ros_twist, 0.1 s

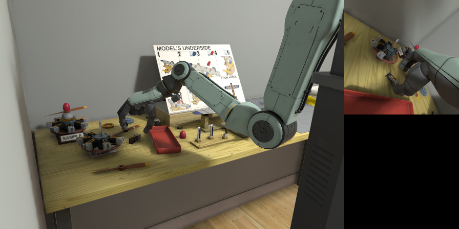R 474 356 857, 16 18 -97, 25 94 22, 59, tips 19 17 149, 31 96 150, 8 96 150, -14 48 79. Camera -414 446 1196, 92 -23 -31, -24 -97 2

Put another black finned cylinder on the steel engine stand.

twist: {linear: {x: 0.005, y: 0.000, z: -0.002}, angular: {x: -0.12, y: 0.26, z: -0.67}}
gripper: {position: 0.059}
thumb: {thumb_x: 0.000, thumb_y: 0.000, thumb_z: 0.000}
index: {index_x: 0.000, index_y: 0.000, index_z: 0.000}
middle: {middle_x: 0.000, middle_y: 0.000, middle_z: 0.000}
ring: {ring_x: 0.000, ring_y: 0.000, ring_z: 0.000}
